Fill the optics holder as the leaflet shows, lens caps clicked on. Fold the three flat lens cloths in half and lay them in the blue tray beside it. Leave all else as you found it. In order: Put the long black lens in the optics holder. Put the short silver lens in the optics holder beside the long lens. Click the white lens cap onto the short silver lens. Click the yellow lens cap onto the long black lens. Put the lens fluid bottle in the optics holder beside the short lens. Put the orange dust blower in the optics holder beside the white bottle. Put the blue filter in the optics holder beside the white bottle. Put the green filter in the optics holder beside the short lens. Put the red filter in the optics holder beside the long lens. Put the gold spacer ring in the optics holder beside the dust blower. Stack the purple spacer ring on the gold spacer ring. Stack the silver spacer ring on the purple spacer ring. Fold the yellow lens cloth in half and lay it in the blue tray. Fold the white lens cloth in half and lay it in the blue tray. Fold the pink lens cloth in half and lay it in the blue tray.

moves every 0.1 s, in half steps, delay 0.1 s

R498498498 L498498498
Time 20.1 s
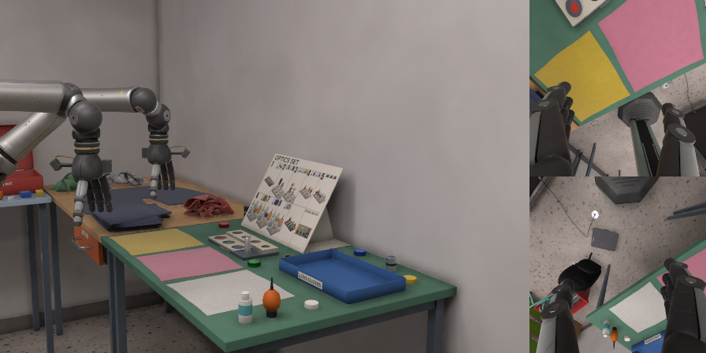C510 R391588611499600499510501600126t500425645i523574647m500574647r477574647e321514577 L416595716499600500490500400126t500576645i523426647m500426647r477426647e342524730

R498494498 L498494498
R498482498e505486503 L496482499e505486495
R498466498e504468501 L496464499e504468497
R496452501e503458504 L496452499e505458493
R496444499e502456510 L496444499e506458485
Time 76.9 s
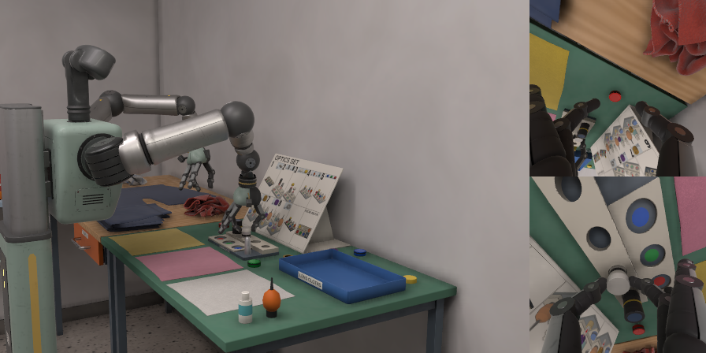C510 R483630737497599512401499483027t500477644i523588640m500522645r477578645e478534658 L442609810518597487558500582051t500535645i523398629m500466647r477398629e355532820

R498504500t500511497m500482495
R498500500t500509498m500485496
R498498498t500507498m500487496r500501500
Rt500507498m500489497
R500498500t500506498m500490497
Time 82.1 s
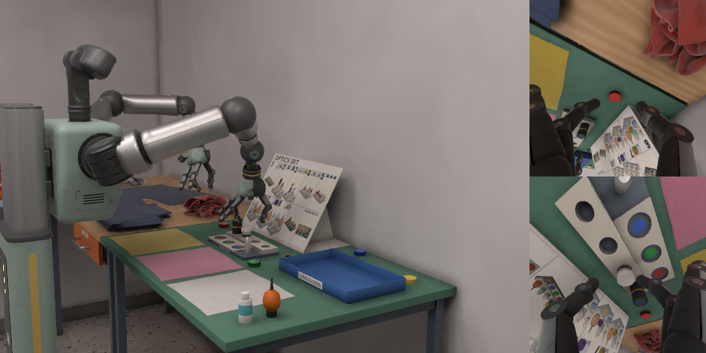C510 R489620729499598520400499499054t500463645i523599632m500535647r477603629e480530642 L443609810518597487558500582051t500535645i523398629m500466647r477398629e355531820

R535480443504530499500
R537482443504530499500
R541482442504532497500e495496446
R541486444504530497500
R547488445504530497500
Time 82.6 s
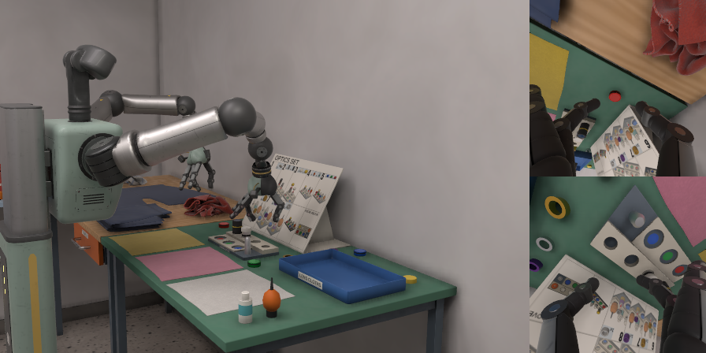C510 R501615714507597523404500528054t500463645i523599632m500535647r477603629e479530626 L443609810518597487558500582051t500535645i523398629m500466647r477398629e355531820

R553494444506530497500
R559500443505528495500
R565504442505526493500
R568506446505526493500e497514470
R570508447505526493500e496510474
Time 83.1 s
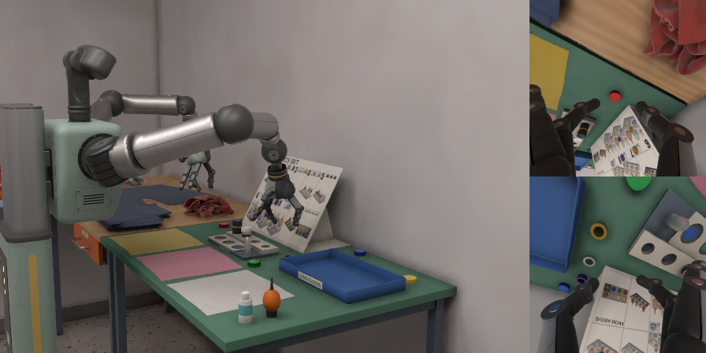C510 R518616700517595524415502552054t500463645i523599632m500535647r477603629e478534614 L443609810518597487558500582051t500535645i523398629m500466647r477398629e355531820

R570508445505526493500
R568506446505524493500
R569506443505526493500
R570506445505526493500
R568506448505526493500
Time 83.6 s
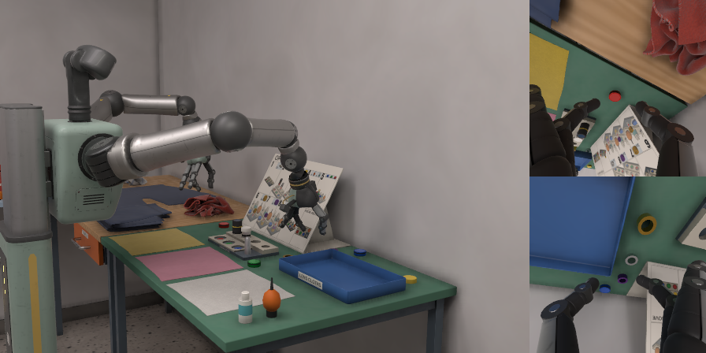C510 R538618685528593523430503571054t500463645i523599632m500535647r477603629e477538607 L443609810518597487558500582051t500535645i523398629m500466647r477398629e355531820

R568506448505526493500e501512494
R570506445505526493500e502508498
R568506448505524491500e505510503
R570508445505526491500e505514503
R568506448505526493500e505514507
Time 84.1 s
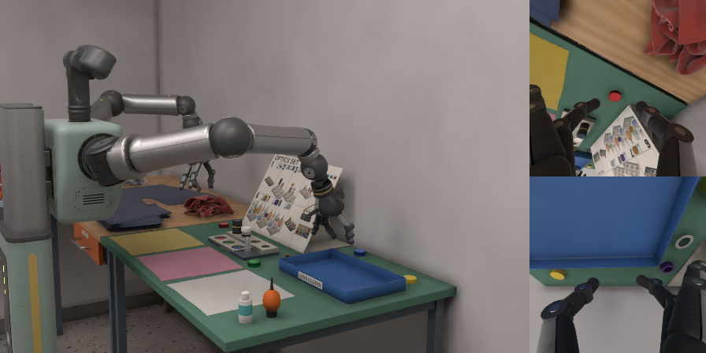C510 R558620671539590519449504586054t500463645i523599632m500535647r477603629e477541605 L443609810518597487558500582051t500535645i523398629m500466647r477398629e355531820

R568506446505526493500e508514513
R570506447505526493500
R568506448505526493500
R566506450505524493500
R561510453503522493500
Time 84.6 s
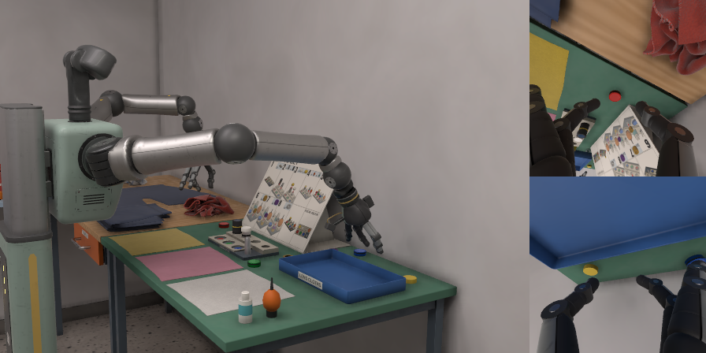C510 R578623657547587513471501596054t500463645i523599632m500535647r477603629e479546609 L443609810518597487558500582051t500535645i523398629m500466647r477398629e355531820

R556512460503518493500
R549514467503514493500
R539518477501510496500
R532522484
R529524489500502498500
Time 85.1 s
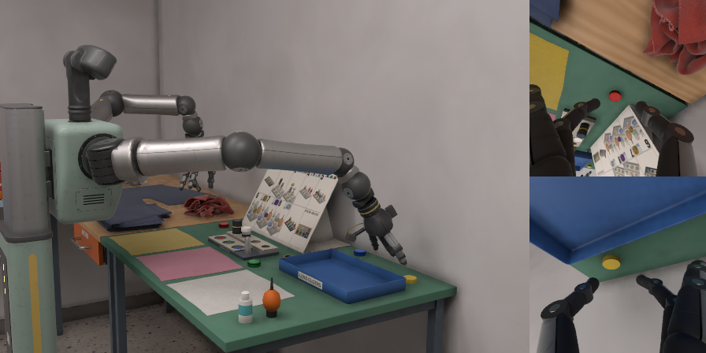C510 R591628649552585509482500598054t500463645i523599632m500535647r477603629e483552619 L443609810518597487558500582051t500535645i523398629m500466647r477398629e355531820

R525526492
R519524493
R515520493
R511512494
R506506497
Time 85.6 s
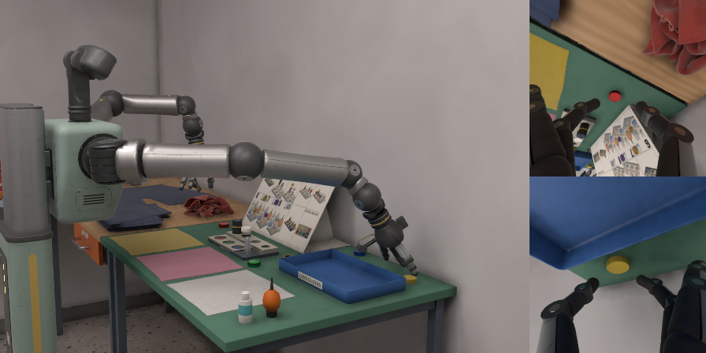C510 R597634647552585509483500598054t500463645i523599632m500535647r477603629e485559630 L443609810518597487558500582051t500535645i523398629m500466647r477398629e355531820

R500500500
hold
hold
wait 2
R492498501
R490498502
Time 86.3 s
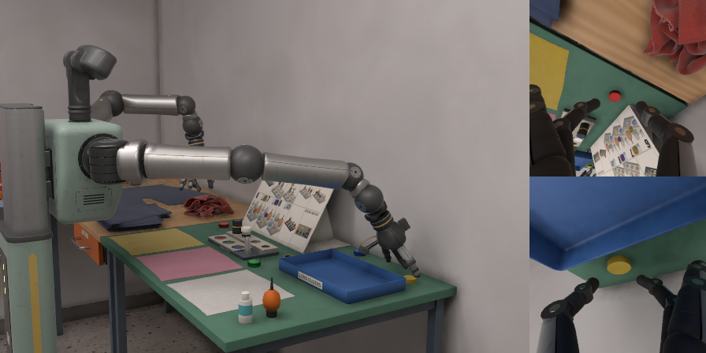C510 R598635647552585509483500598054t500463645i523599632m500535647r477603629e485560631 L443609810518597487558500582051t500535645i523398629m500466647r477398629e355531820

hold
hold
hold
R494504501
R494512503
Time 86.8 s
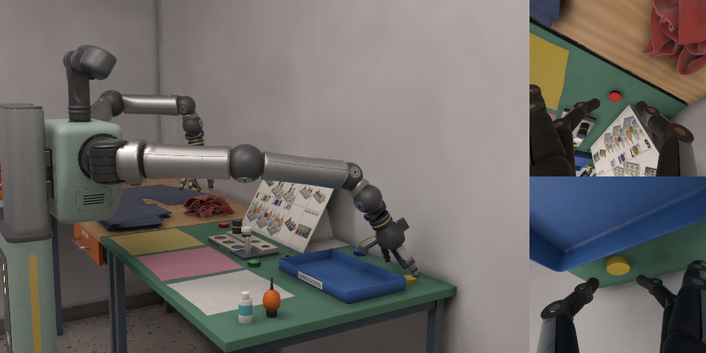C510 R597635648552585509483500598054t500463645i523599632m500535647r477603629e485560630 L443609810518597487558500582051t500535645i523398629m500466647r477398629e355531820

R494514503
R496512501
R496512499
R494510501
R494508501
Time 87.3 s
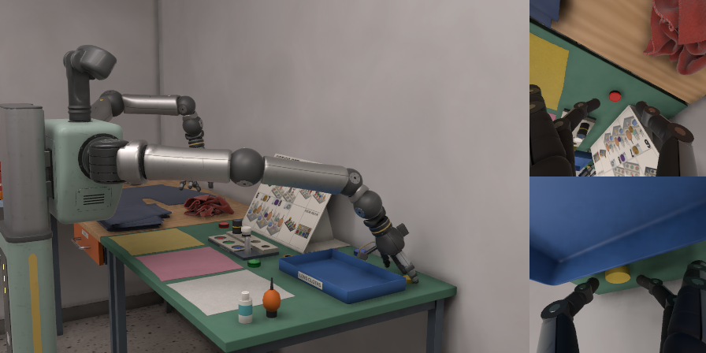C510 R597640648552585509483500598054t500463645i523599632m500535647r477603629e485563632 L443609810518597487558500582051t500535645i523398629m500466647r477398629e355531820

R496506501
R496504499
R494502499
hold
hold
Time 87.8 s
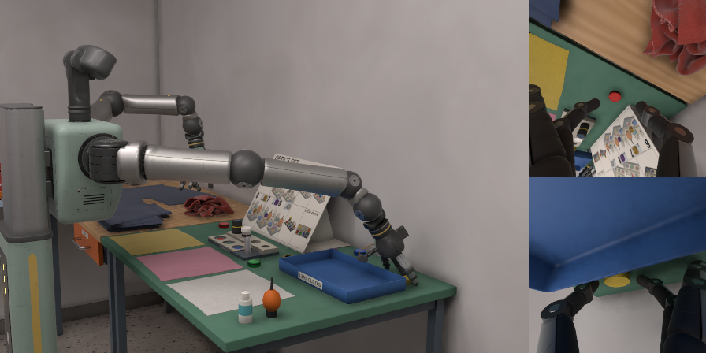C510 R597641648553585509483500598054t500463645i523599632m500535647r477603629e485564632 L443609810518597487558500582051t500535645i523398629m500466647r477398629e355531820

Rt500502500m500498500
Rt500505500m500495500
hold
Rt500505500m500495500
Rt500505500m500495500
Rt500505500m500495500
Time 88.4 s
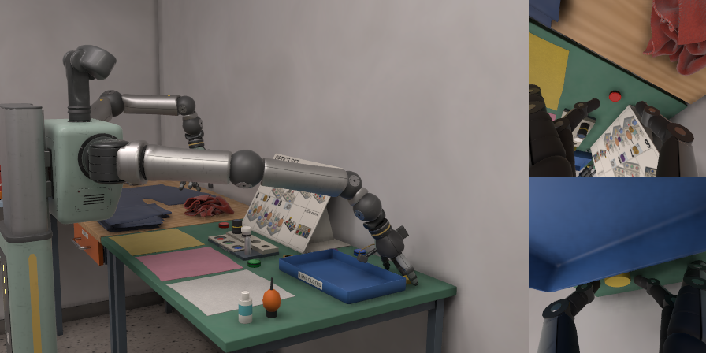C510 R597641648553585509483500598047t500466645i523599632m500531647r477603629e485564632 L443609810518597487558500582051t500535645i523398629m500466647r477398629e355531820

Rt500505500m500495500
Rt500506500m500495500
Rm500495500
Rt500506500m500495500
Rt500506500i500504497m500495500
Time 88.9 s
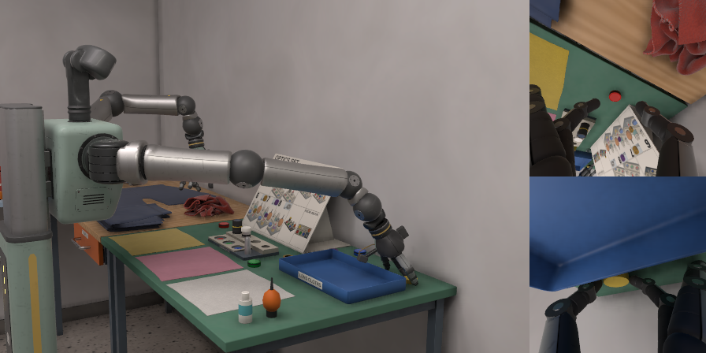C510 R597640648553585509483501599037t500468646i523599632m500524647r477603629e485564632 L443609810518597487558500582051t500535645i523398629m500466647r477398629e355531820

Rm500495500
Rt500503499m500497499
Rt500507498i500499500m500493497r500498501
Rt500510497i500495505m500489496r500494505
Ri500494505r500494505
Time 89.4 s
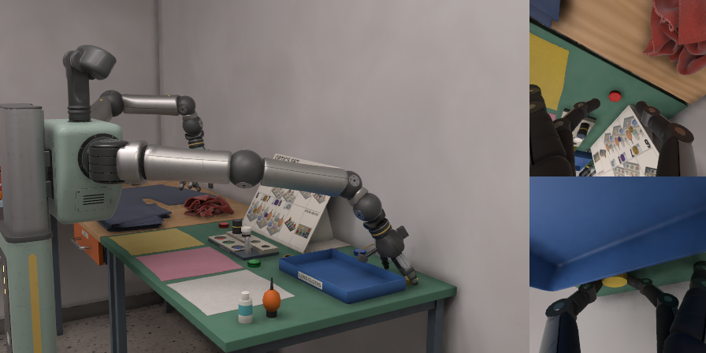C510 R597641648553585508483501599034t500469645i523600631m500521646r477600631e485564632 L443609810518597487558500582051t500535645i523398629m500466647r477398629e355531820

Ri500494505r500494505
Ri500494505r500494505
Ri500493505r500493505
Rr500493505
hold
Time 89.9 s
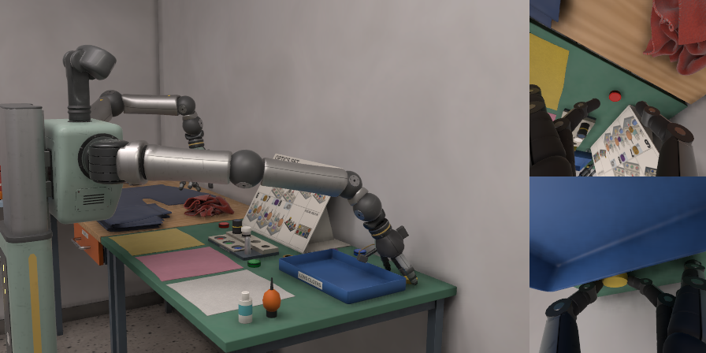C510 R597641648552585509483500598033t500470645i523593637m500521646r477590639e485564632 L443609810518597487558500582051t500535645i523398629m500466647r477398629e355531820

Rt500511497i500493504m500488496r500496502
R496496499t500512497i500493504m500485495r500498501
R495492497r500498501
R495488497i500493504r500496502
R493484497t500512497i500493504
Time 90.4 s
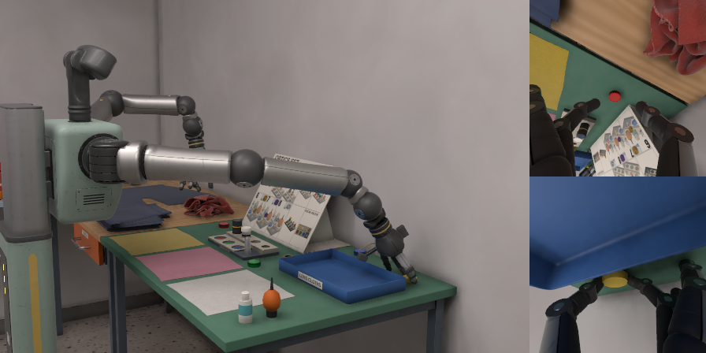C510 R597640648552585509483500598033t500470645i523587640m500521646r477585642e485563632 L443609810518597487558500582051t500535645i523398629m500466647r477398629e355531820

R494482499t500508498i500493504m500490497r500496502
R494484499t500506499i500494503m500494498r500497501
R494486499i500498501r500499500
R494484499t500505499i500501499m500493498
R494486499i500503498m500492498r500502499
